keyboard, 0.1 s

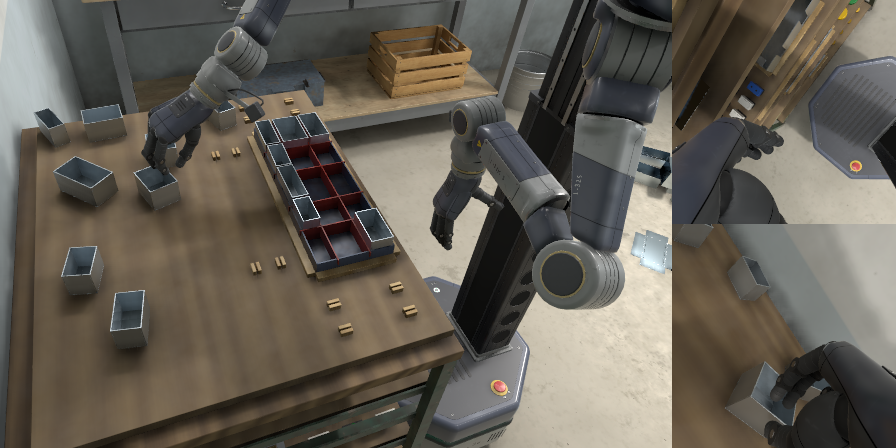R -261 613 761, -25 97 5, -75 -16 -65, 18, tips 15 30 125, 24 63 125, 6 64 125, -10 40 66, -21 39 60. L 309 697 735, 64 76 0, 76 -64 13, 96, tips 15 12 123, 21 -106 124, 4 -106 125, -13 -107 122, -28 -104 102. Base. Camera 1576, 5 70 71, 100 -6 0

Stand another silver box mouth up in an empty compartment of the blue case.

R> a1 x1
